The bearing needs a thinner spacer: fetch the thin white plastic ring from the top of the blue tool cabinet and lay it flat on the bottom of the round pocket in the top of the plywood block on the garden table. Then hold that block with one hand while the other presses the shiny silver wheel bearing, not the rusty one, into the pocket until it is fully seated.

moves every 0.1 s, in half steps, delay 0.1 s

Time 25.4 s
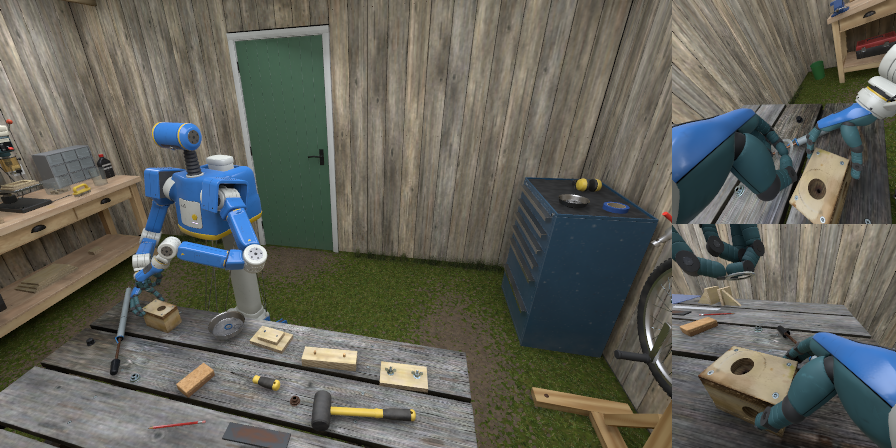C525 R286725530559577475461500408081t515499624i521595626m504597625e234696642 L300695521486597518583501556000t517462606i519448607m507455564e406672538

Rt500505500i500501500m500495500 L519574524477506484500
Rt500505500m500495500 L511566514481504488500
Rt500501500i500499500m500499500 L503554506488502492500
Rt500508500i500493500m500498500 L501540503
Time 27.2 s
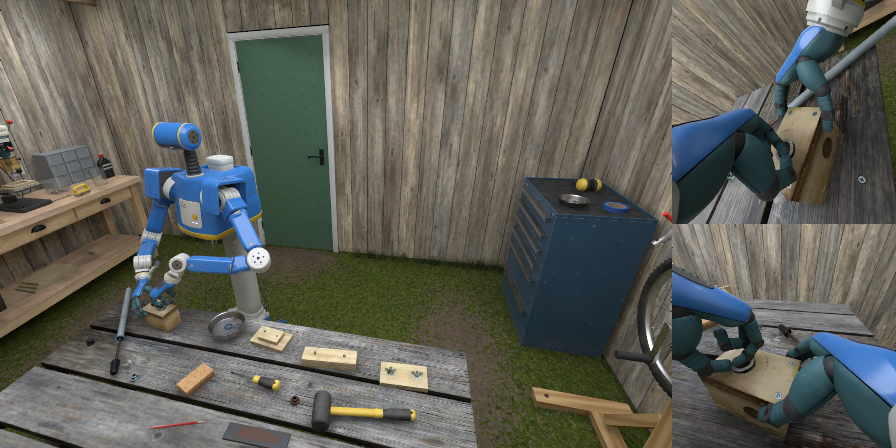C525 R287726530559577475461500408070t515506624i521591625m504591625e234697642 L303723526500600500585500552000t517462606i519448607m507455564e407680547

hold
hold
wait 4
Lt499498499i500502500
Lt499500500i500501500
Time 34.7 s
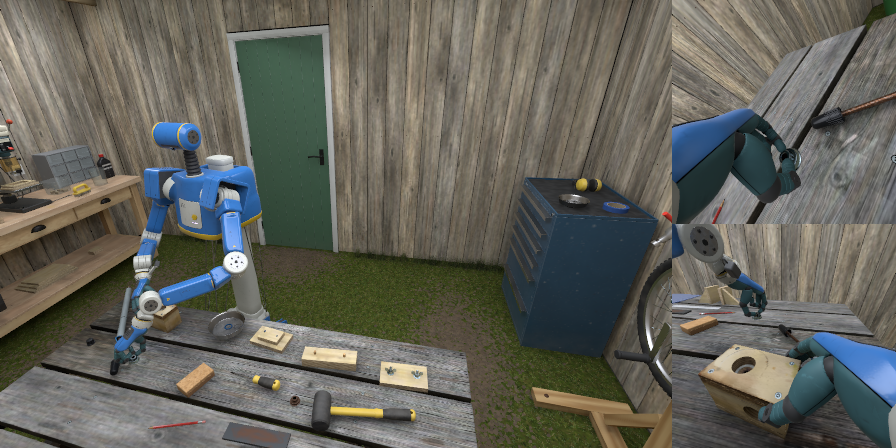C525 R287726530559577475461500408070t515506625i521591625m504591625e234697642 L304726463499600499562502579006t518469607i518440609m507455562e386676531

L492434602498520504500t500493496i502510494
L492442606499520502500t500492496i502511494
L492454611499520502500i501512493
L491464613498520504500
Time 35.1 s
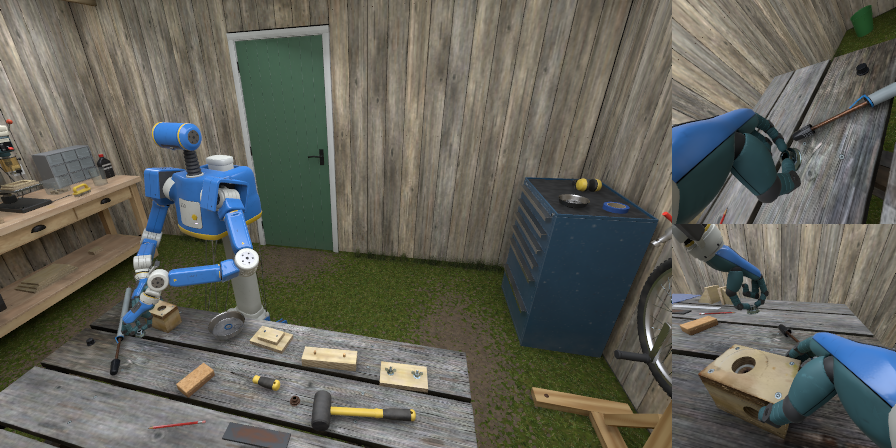C525 R287726530559577475461500408070t515506625i521591625m504591625e234697642 L303714483497600497571505570006t518469607i520440609m507455562e397675535

L492474615498520504500
L491486617498518504500
L492494615499518502500
L492500606499516502500
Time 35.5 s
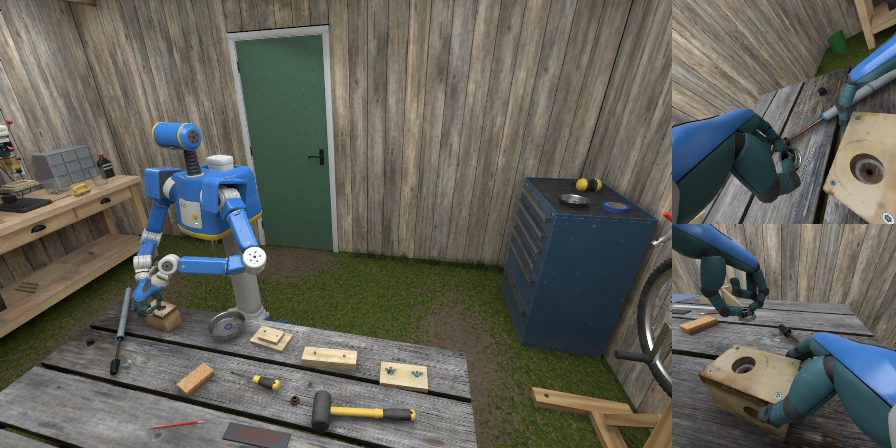C525 R287726530559577475461500408070t515506625i521591625m504591625e234697642 L301710506494600495580508560006t518469607i518440608m507455562e404676540

L493510591499514502500
L493524571501510503500
L497532546502506501500
L500532522500504500500
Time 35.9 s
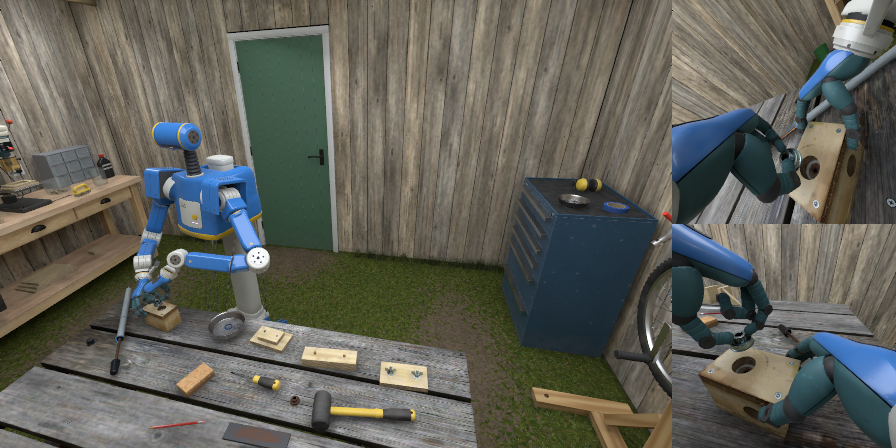C525 R287726530559577475461500408070t515506625i521591625m504591625e234697642 L300714522492600495584509553006t518469607i518440608m507455562e406680546

L501526507
L499512502
L499502502
L499498502
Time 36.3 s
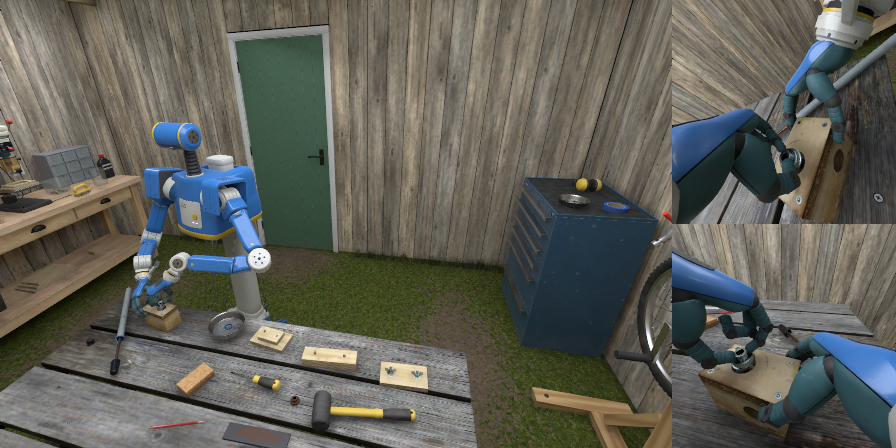C525 R287726530559577475461500408070t515506625i521591625m504591625e234697642 L300718524492600495585509552006t518469607i518440608m507455562e407682549

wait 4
L499500502
L500502504
L500504504
L500504504
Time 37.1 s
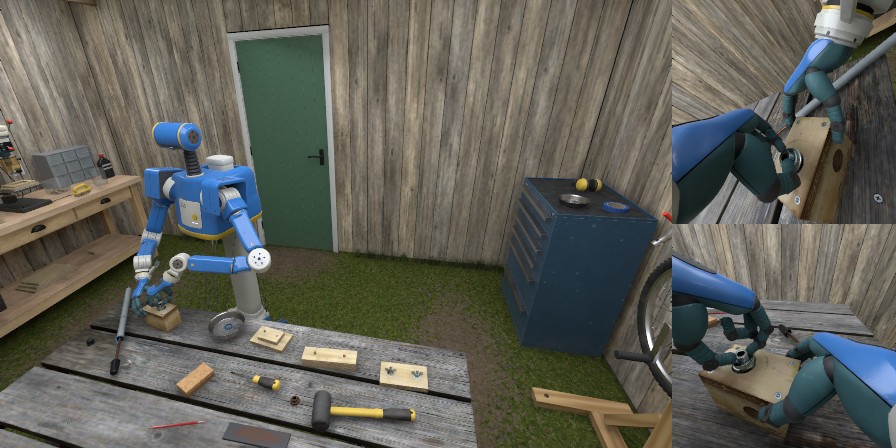C525 R287726530559577475461500408070t515506625i521591625m504591625e234697642 L300719524492600495585509552006t518469607i518440608m507455562e407682550

L503502504
L504500505
L504500505
L503502504
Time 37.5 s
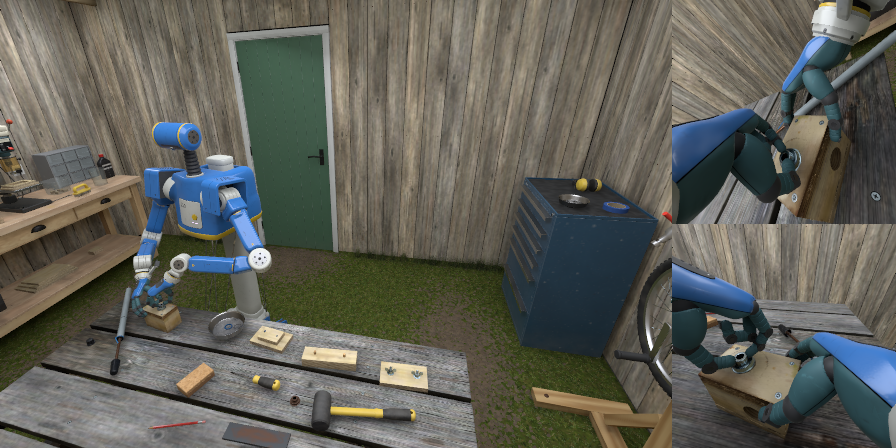C525 R287726530559577475461500408070t515506625i521591625m504591625e234697642 L300720524492600495585509552006t518469607i518440608m507455562e407682550

L501508503503500495500
L498512504505500491500
L496516503507500490500
L497524501508500488500
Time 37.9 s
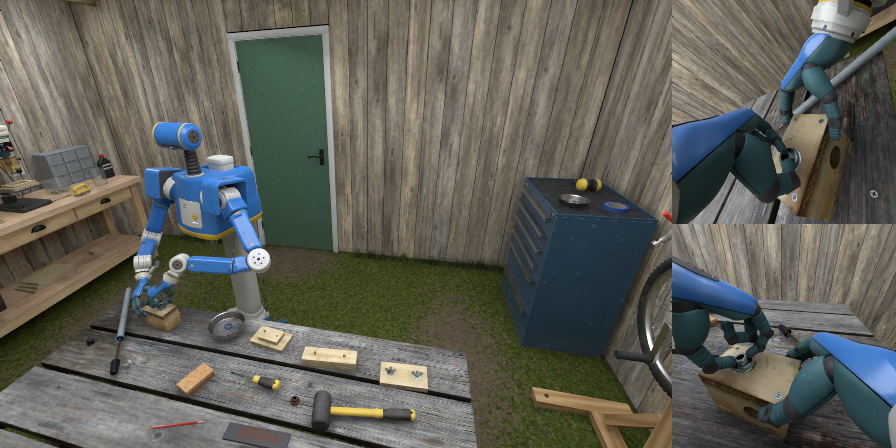C525 R287726530559577475461500408070t515506624i520591625m504591625e234697642 L300721524495600497585506552007t518469607i518440608m507455562e406682549

L498530499
L501534498t500491495i502511495
L503528499
hold
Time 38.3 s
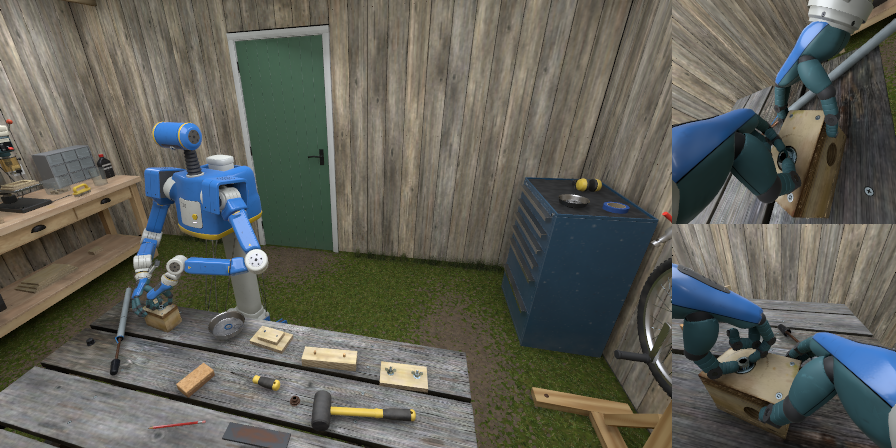C525 R287725531559577475461500408070t514506624i520591625m504591625e234696642 L300723524498600499586502552007t518469606i518440607m507455562e404683548

hold
L501514498t500495498i501506498
L501508498t500499500i500501500
L501502498t500502500i500498500
Rt503521498i501487500 L503496499t500505501i500496500
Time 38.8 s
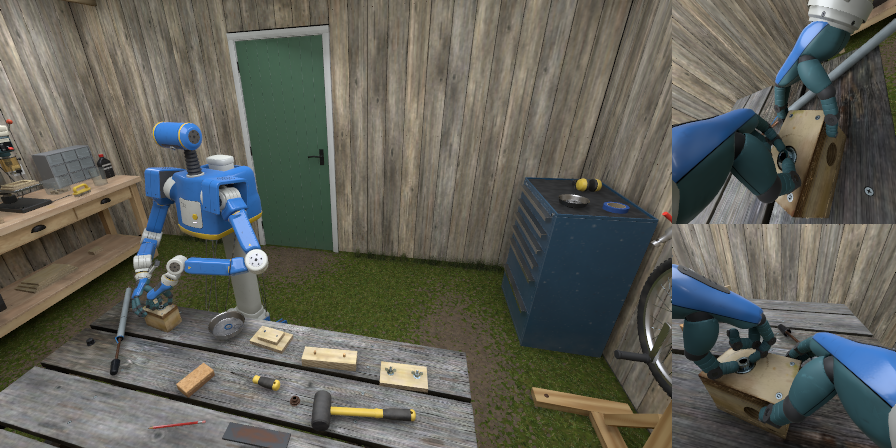C525 R287725530559577475461500408070t514506624i520591625m504591625e234697642 L300723524499600500586501552007t518469606i518440607m507455562e404683548

L502492501t499505500i499496500
R502498501 L502490501
L500486500t500500499i500498500m500501503
L502482501t500499500i500498500m500501506
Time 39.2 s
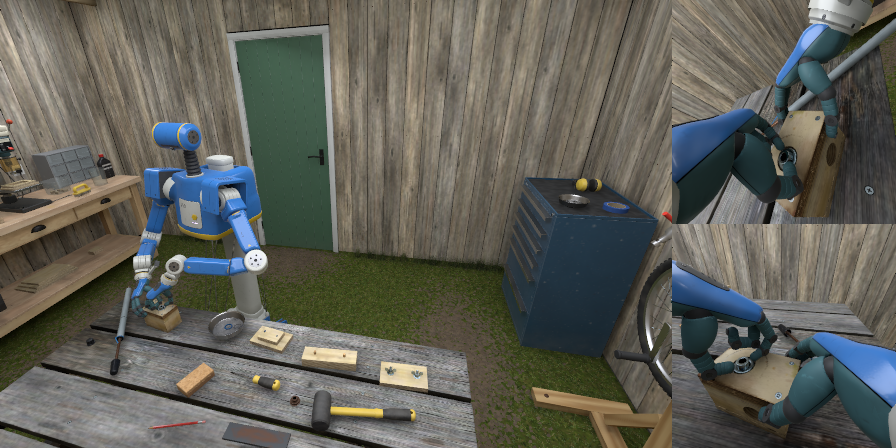C525 R287726530559577475461500408070t515505624i521590625m504591625e234697642 L300723524499600500585500552014t518474606i518436607m507455562e404683547

L503482504
L504484505m500500506
L504490502m500500506
hold
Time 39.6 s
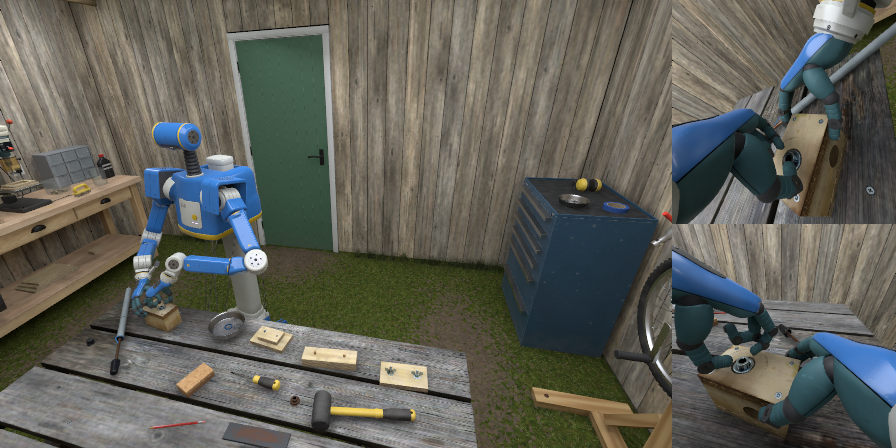C525 R287726530559577475461500408070t515505624i521590625m504591625e234697642 L300720524499600500585501552013t518473606i518434607m507456569e404682547

hold
Lm499500501
hold
Lt499495500i500504500m500500501
Lt500495500
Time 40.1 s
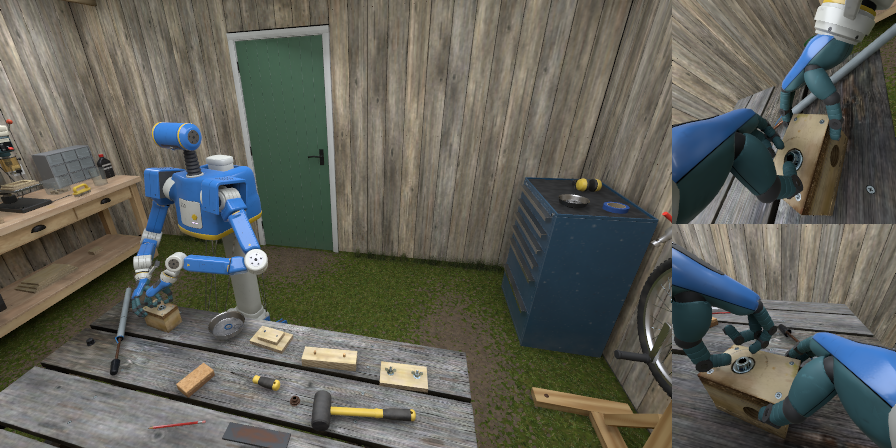C525 R287726530559577475461500408070t515505624i521590625m504591625e234697642 L301720524499600500585500552013t518473606i518434607m506456574e404681547

Li500504500
Lt500498500i500505500
hold
Lt500502500i501505500
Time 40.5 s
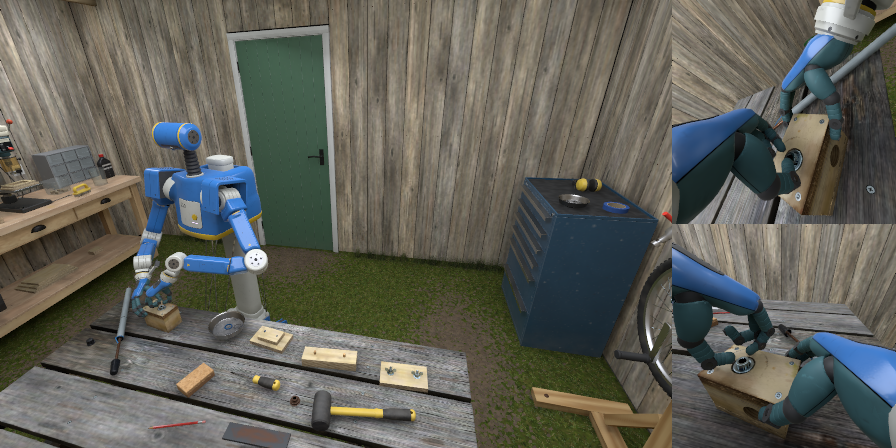C525 R287726530559577475461500408070t515505624i521590625m504591625e234697642 L301720524499600500585500552005t518468606i518439608m506456574e404681547

Lt500504500i501505500
Lt500503500i501505500
Li500505500
Li500505500
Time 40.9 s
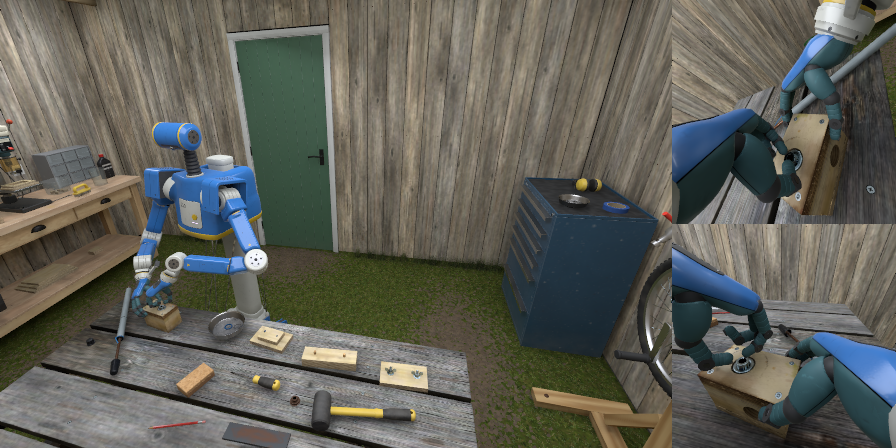C525 R287726530559577475461500408070t515505624i521590625m504591625e234697642 L301720524499600500585500552005t517471606i519445608m506456574e404681547

Lt500497499i500502499m500500499
Rt503521499i499487500 Lt500495500i500502500m499500500
Lt500495500i500501500
Lt500495500m500500501
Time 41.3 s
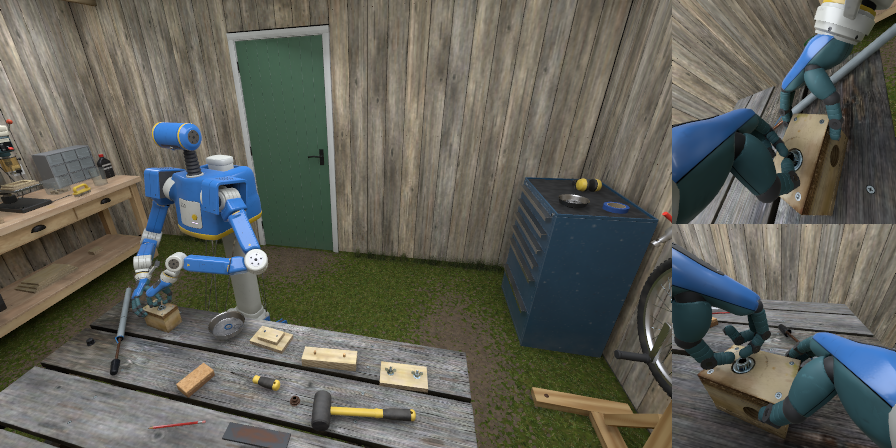C525 R287726530559577475461500408070t515505624i521590625m504591625e234697642 L301720524499600500585500552000t517467606i519449608m506456574e404681547

L501502503t500495500
L501508503t500495500
L499512502t500495500
L499514502t500495500
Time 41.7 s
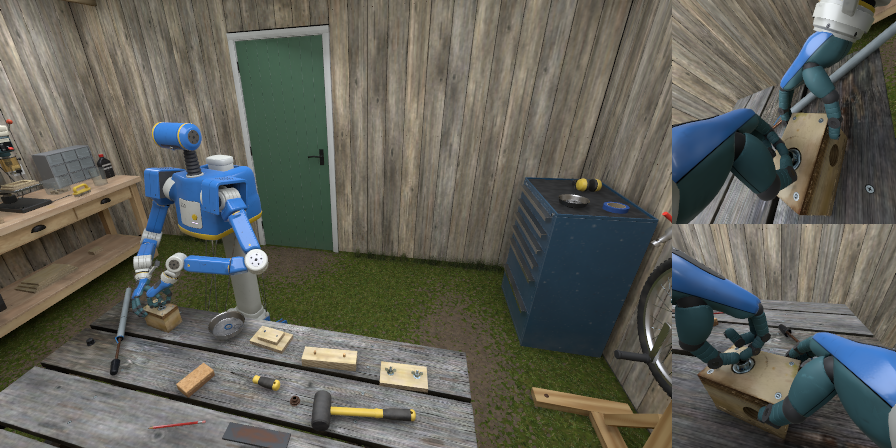C525 R287726530559577475461500408070t515505624i521590625m504591625e234697642 L301721524499600500585501552000t517462607i519449608m506457574e404682547

L501514503t500499499
L502518501t501496497i501504498m500500498
L502524501t501493496i501508496m500500497
L504528500t502491495i502509496m500500497
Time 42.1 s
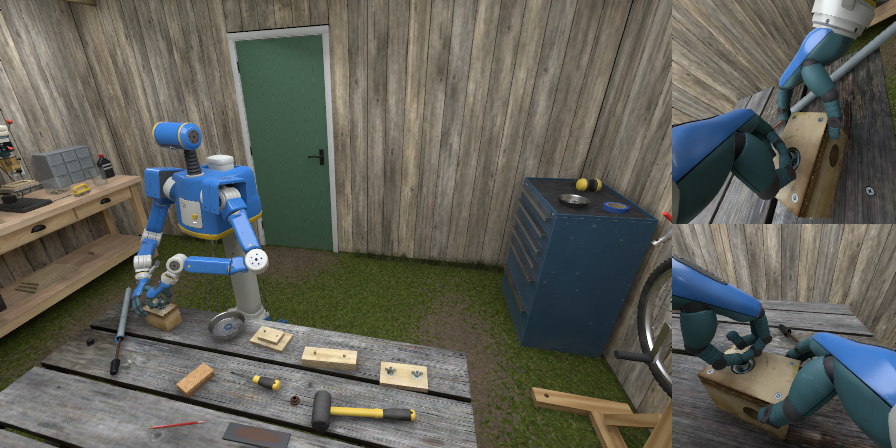C525 R287726531559577475461500408070t515505624i521590625m504590625e234697642 L300722524498600499586502552000t518460605i520450606m506456573e404682548

L504532502m500500497
L504532500m500500497
L506532501m500500497
L506536501m500500497
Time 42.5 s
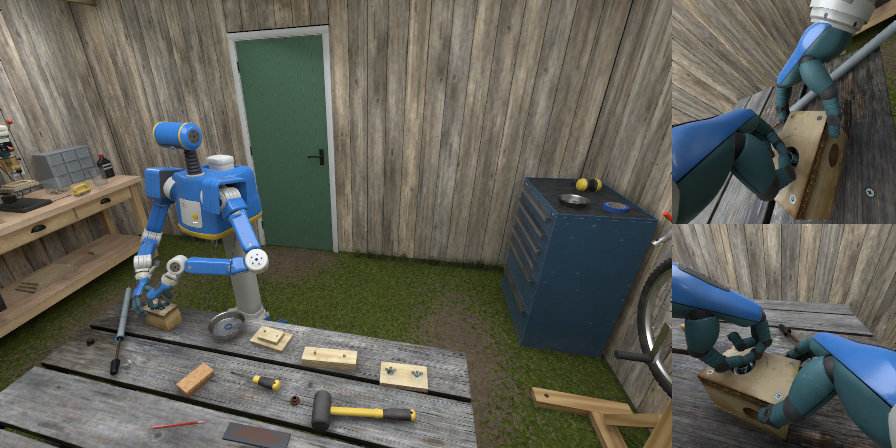C525 R287726531559577475461500408070t515505624i521590625m504590625e234696642 L300723524497600499586503552000t517461604i520451605m506456569e404683548

L506538501m500500497
Lt502490497m500500497
Lm500500497
Lm500500497
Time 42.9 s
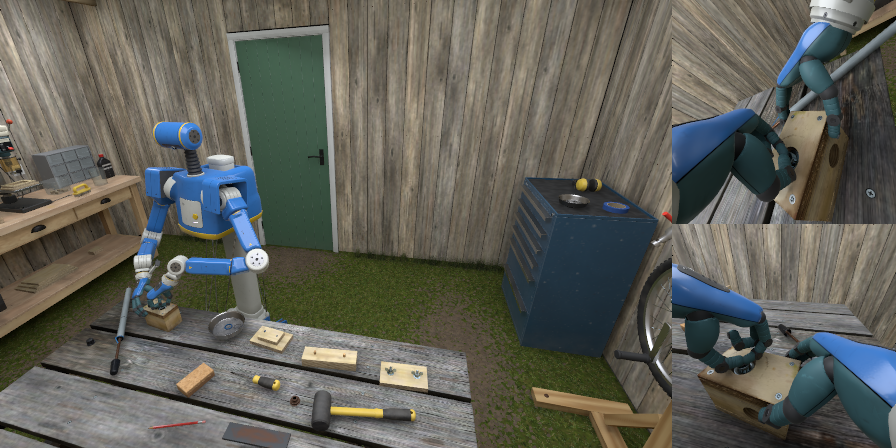C525 R287726531559577475461500408070t515505624i521590625m504590625e234696642 L300723524497600499586503552000t517461604i520451605m507456566e404683548

Lm500499498
Rt503517499i500491500m500495499 L506532501i501507498
Rt501506500i500497500m500498500 L506514501t501496500i500501500m500500502
Rt500499500i500501500m500501500 L506488501t500506502i498489502m500500504
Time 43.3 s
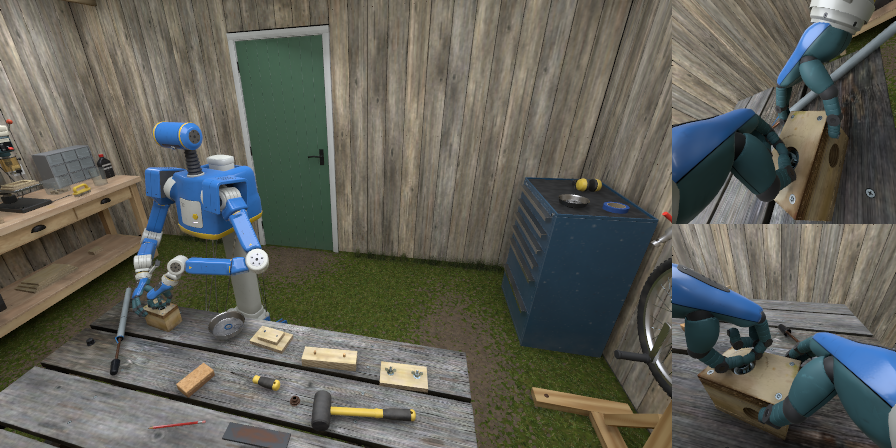C525 R287726531559577475461500408070t515505624i521590625m504591625e234696642 L300723524497600499586503552000t517461604i520451605m507455563e404683548

Rt500497500i500503500m500503500 L505456498t500513503i497481503m500500506
Rt500496500i500505500m500506500 L503424499t500514503i498482502m500500504
Rt501485499i500515499m500515500 L503414504t500510502i499490501
Rt501483498 L502418505t500504500m500501505
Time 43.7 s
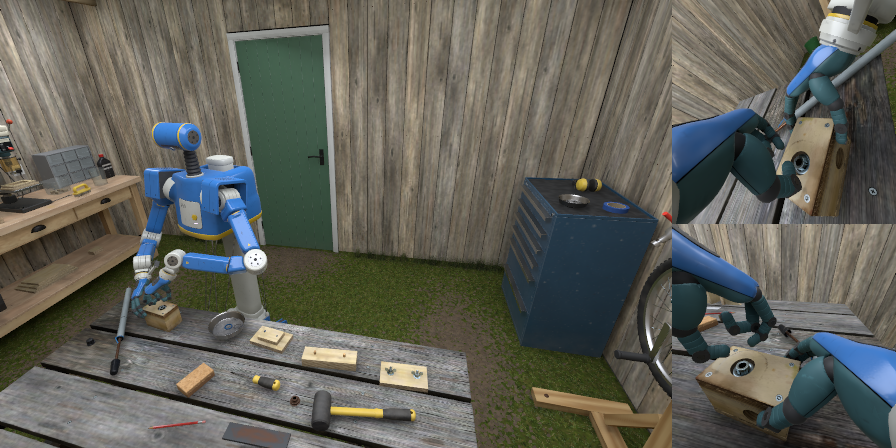C525 R287726530559577475461500408081t514499624i521595625m504595625e234697642 L300714524499600500585501552014t517473607i517432608m507456569e404681545

Rt501491499 L498432504
L499446502
Rt500502501 L500468500
R498496504
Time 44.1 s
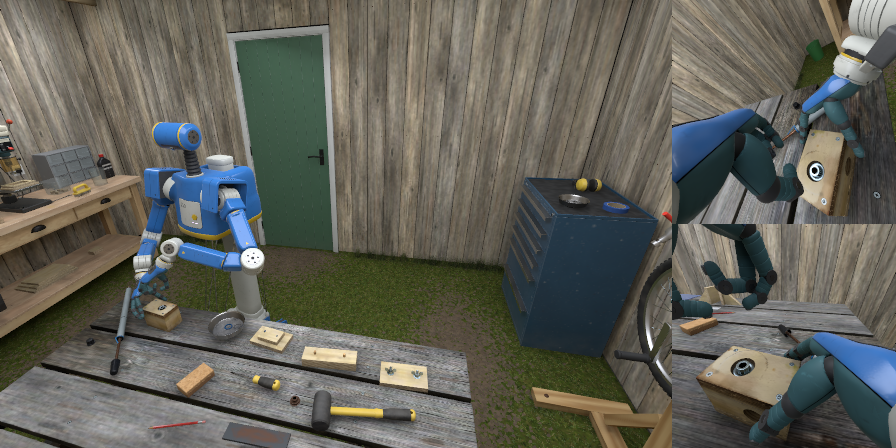C525 R287726530559577475461500408096t515486623i521605625m504606625e234697642 L300701524499600500585501552017t517475607i517431608m507457574e402677540

R486480509
R472462515
R461448518
R459444519e454472510
